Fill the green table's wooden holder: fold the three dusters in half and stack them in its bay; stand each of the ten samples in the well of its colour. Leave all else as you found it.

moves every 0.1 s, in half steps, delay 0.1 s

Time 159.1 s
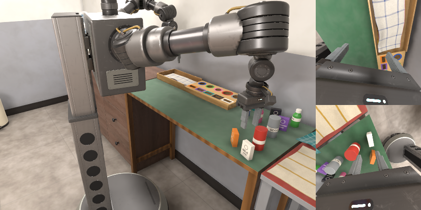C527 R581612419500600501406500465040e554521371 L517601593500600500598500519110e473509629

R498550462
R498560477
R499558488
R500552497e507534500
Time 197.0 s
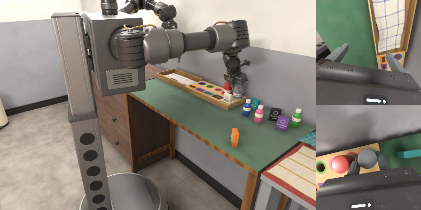C527 R609624532538589527558500419044e569538458 L517601593500600500598500519110e473509629

hold
hold
R500500500500500500507
hold
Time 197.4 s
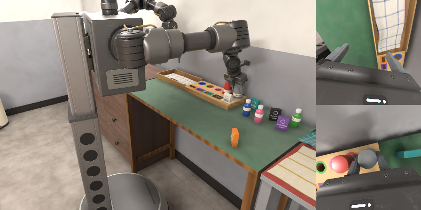C527 R609624532537589527558500419044e569539458 L517601593500600500598500519110e473509629

hold
hold
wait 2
R496488498
R494476495
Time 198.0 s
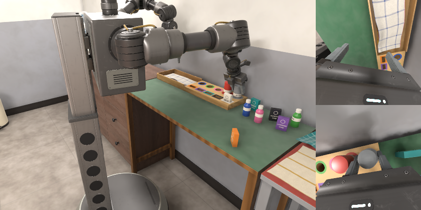C527 R609625532537589527558500419051e569539458 L517601593500600500598500519110e473509629

R490462493
R485454489
R484452487
R482458486500500500497
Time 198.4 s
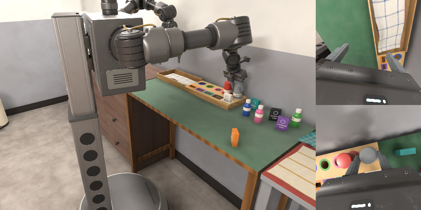C527 R607618531538589527558500419051e570534456 L517601593500600500598500519110e473509629

R481468484
R478476483500502500500
R479482478498506501500
R479486471498512504497
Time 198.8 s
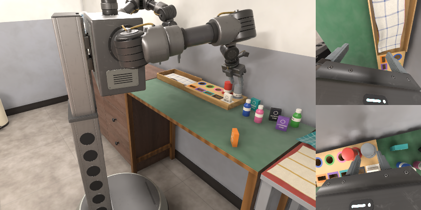C527 R603611527538588527558500418048e571528451 L517601593500600500598500519110e473509629

R483490466498520504500
R484490460499526506497
R483492456497530507500
R482492451496534508500
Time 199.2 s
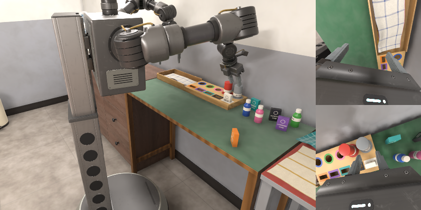C527 R600609521539590522548501412042e571527449 L517601593500600500598500519110e473509629

R483494448496536508500
R485494447497540510500e496476498
R485494444497542510500e493466497
R487494443497542510500e492460499
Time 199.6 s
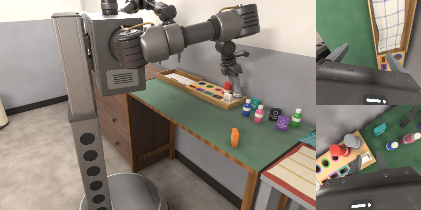C527 R597608512538592511526501403042e571524447 L517601593500600500598500519110e473509629

R485496444497540510500e492464499
R486496446497540510500e492466496
R486498449499538508500e493468493
R487500450500536507500e496478488
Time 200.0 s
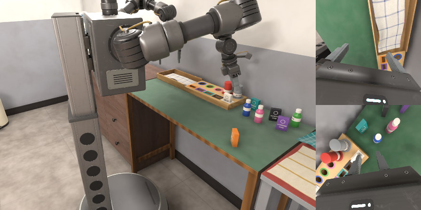C527 R594607501533594500499501400042e569517446 L517601593500600500598500519110e473509629

R487500450501534504500e499482481
R487500450501532504500e499482481
R485500452502532506500e499484478
R486502453501532509500
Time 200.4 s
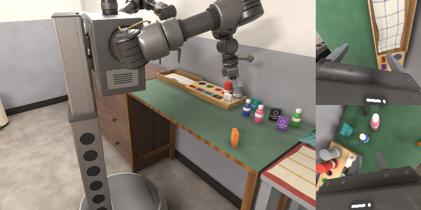C527 R591607492529595493475501403042e569513443 L517601593500600500598500519110e473509629

R489502454503532508500
R489502454502532506500
R488502452502532506500
R489502454505532507500e500490466
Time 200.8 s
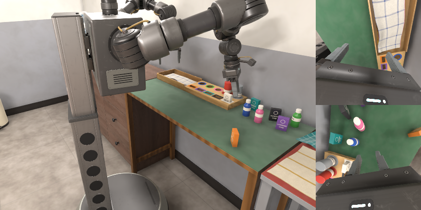C527 R589607482523597489455501411042e570512437 L517601593500600500598500519110e473509629

R491502453505532507500e498484462
R491502453505532507500e498488462
R488504452505532507500
R491504453505532507500
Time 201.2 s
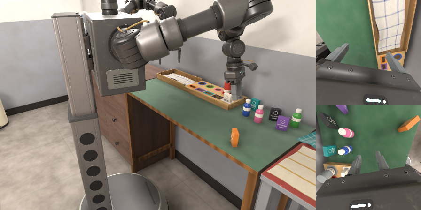C527 R587608473516598488437501422042e569510429 L517601593500600500598500519110e473509629

R489504454505532507500
R489504454505532507500
R489506454505532504500
R491506453505532504500
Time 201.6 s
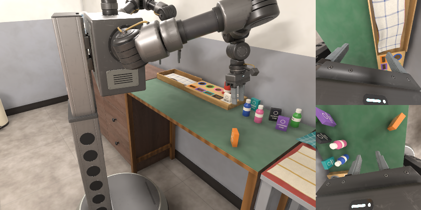C527 R585609464510599488422500438042e570512420 L517601593500600500598500519110e473509629

R491506453505532504500
R488504452506532505500
R486506453505532504500
R486506453507532503500
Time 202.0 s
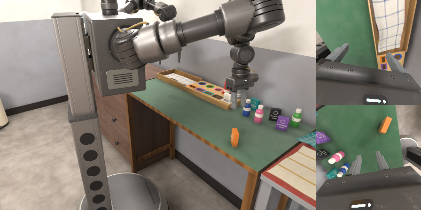C527 R583610455505599491410500456042e569514409 L517601593500600500598500519110e473509629

R486508453507532503500e487508440
R484510450507534503500e484508436
R483516446506538501500
R481522442507540500500
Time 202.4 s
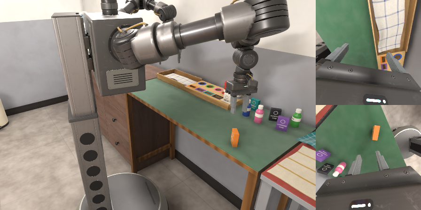C527 R579612445501600495402500480042e566517393 L517601593500600500598500519110e473509629

R479526443507538500500
R482528451506532501500
R488520469504522502500
hold
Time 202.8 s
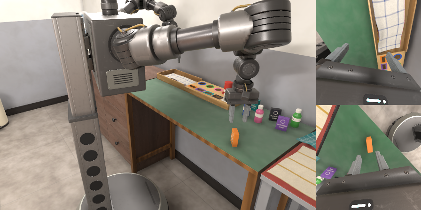C527 R576616436501600499400501502042e562521383 L517601593500600500598500519110e473509629

hold
hold
hold
R498512494500502500500
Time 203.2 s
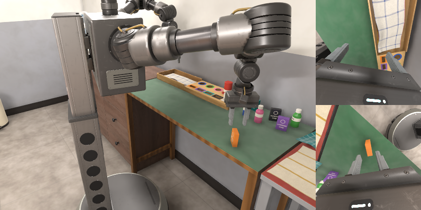C527 R575617434500600499400500506042e562522381 L517601593500600500598500519110e473509629

R497524490502506499500
R496534491
R498536497
R499538498
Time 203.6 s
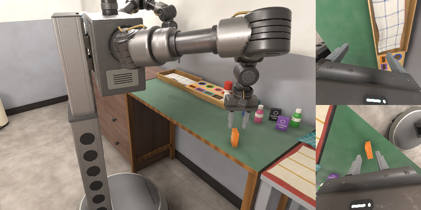C527 R575621433500600500400500509042e561525380 L517601593500600500598500519110e473509629

R500538500
R500534500
R500526500
hold
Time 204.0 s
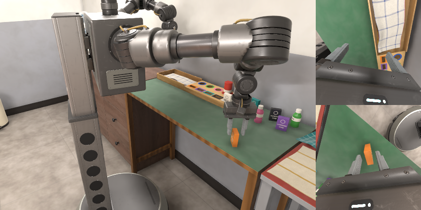C527 R575628433500600500400500509042e563529381 L517601593500600500598500519110e473509629

R500504500
hold
hold
R500500500500500500497
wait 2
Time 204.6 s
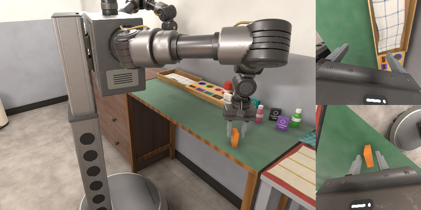C527 R575630433500600500400500509042e563530381 L517601593500600500598500519110e473509629

R500500500500500500497
hold
R500500500500500500497
hold
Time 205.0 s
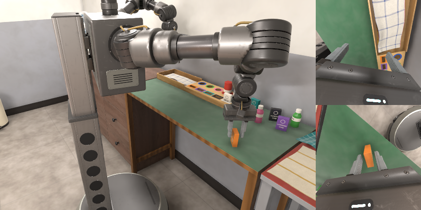C527 R575630433500600500400500509036e563531381 L517601593500600500598500519110e473509629

R500500500500500500497
hold
R498500501500500500497
hold
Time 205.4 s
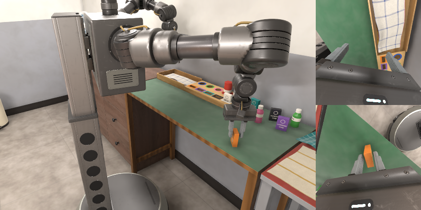C527 R575630433500600500400500509030e563531381 L517601593500600500598500519110e473509629

R500498500500500500497
hold
R500500500500500500497
hold
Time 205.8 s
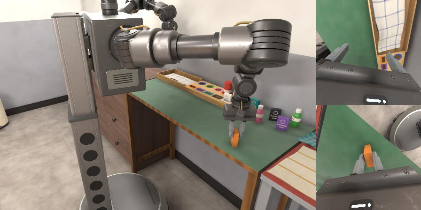C527 R575630433500600500400500509024e563530381 L517601593500600500598500519110e473509629

R500500500500500500497
hold
R500498500500500500497
hold
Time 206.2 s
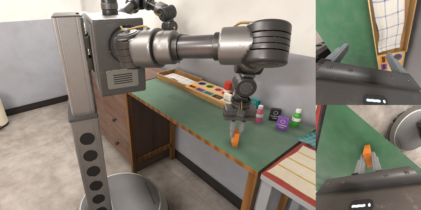C527 R575630433500600500400500509018e563531381 L517601593500600500598500519110e473509629

R500500500
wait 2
R500488500
R498476501
R499462506
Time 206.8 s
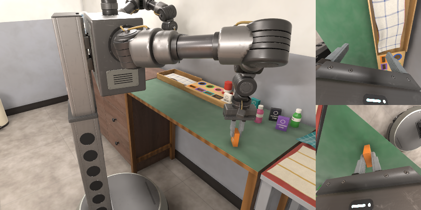C527 R575629433500600500400500509017e563530381 L517601593500600500598500519110e473509629

R498456511
R496456522
R494464533500498500500
R491470553500494500500
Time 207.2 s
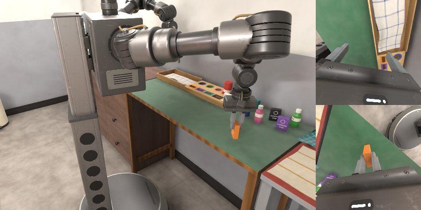C527 R575621436500600500400500509017e563526382 L517601593500600500598500519110e473509629

R486476574500488500500
R481478594500486500500
R478480604498484501500e530476601
R478484611500482500500e526476612
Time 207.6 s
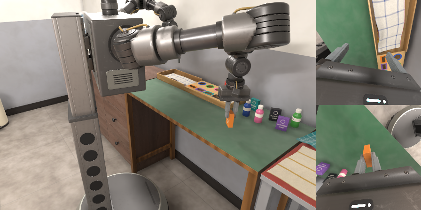C527 R571616453500600500400500500017e568521398 L517601593500600500598500519110e473509629

R477486609500482500500
R478490607501484502500
R479494598501486502500
R481496594500486500500
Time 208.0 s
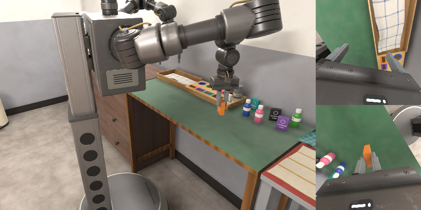C527 R567614474500600500401500489017e572519419 L517601593500600500598500519110e473509629

R482496592502486499500
R481496594502486499500e495494592
R480498593500486500500
R482498592500486500500
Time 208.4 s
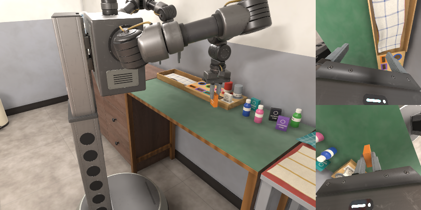C527 R565613490500600500402500481017e572519432 L517601593500600500598500519110e473509629

R482498592500488500500
R482498592502488499500
R481498590502488499500
R485500575500488500500e477500571
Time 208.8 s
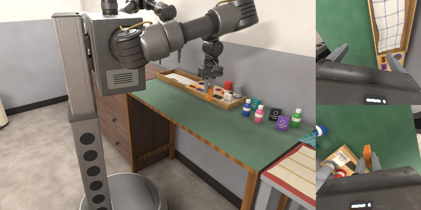C527 R561613507500600500404500472017e569519450 L517601593500600500598500519110e473509629

R489500557500492500500e479498554
R495500531
R498498511
R500498500
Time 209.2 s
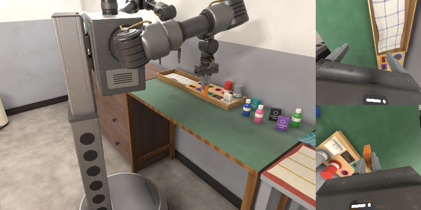C527 R559613517500600499405500468017e565519461 L517601593500600500598500519110e473509629

hold
hold
B500500504
B500500517
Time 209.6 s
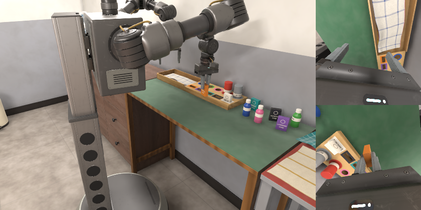C527 R559613517500600500405500468017e565519462 L517601593500600500598500519110e473509629

R500500500500498500500 B500500536
L497500502 B500500552
R496498505 L493500505 B500500562
B500500564
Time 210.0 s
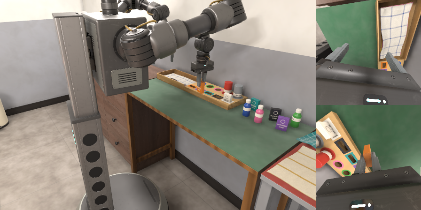C527 R555613530500600500410500457017e566519473 L503601601500600500595500530110e459508631

B500500560
R500500497 B500500549
B500500534
L503500498 B500500515
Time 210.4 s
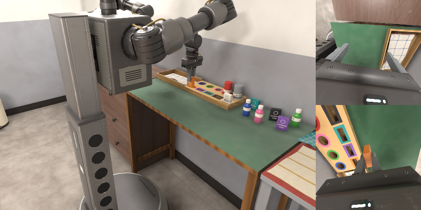C527 R544613549500600500418500442017e566519495 L482601609501600500589500546110e432509632

R503500498 L506500498
hold
hold
hold
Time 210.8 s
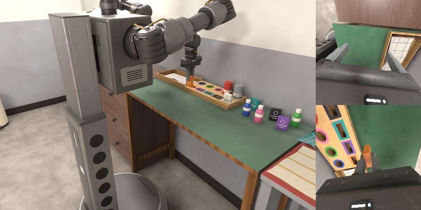C527 R544613550500600500419500441017e565519498 L481601610500600500588500547110e428509632

hold
hold
hold
hold
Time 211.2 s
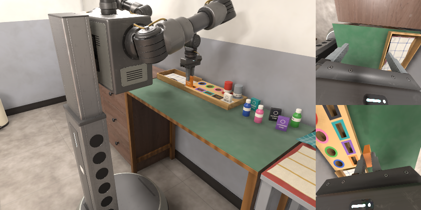C527 R544613550500600500419500441017e565519498 L481601610500600500588500547110e429509632

R507500517
R514500537
R520502559
R525502570
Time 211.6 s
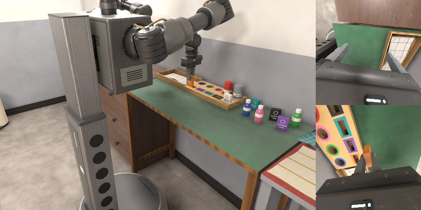C527 R546613554500600500419500442017e564520500 L481601610500600500588500547110e429509632

R524504569
R523506560
R517510544
R513512535
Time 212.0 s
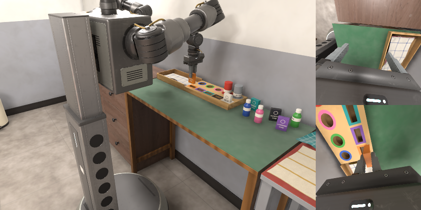C527 R550614567500600499419500441017e557523508 L481601610500600500588500547110e429509632

R510520527
R508526521
R506524513
R502518506
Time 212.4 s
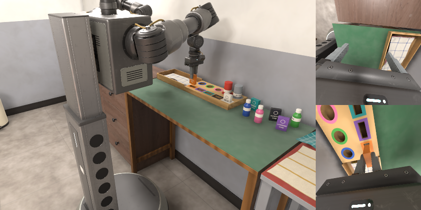C527 R552618572500600500419500441017e552527513 L481601610500600500588500547110e429509632

R501510502
hold
R500500500
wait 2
R502500499
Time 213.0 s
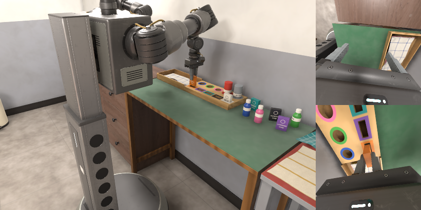C527 R552621572500600500419500441017e551529514 L481601610500600500588500547110e429509632

R500502497501498502500
R500506497
R499508498
R500510500
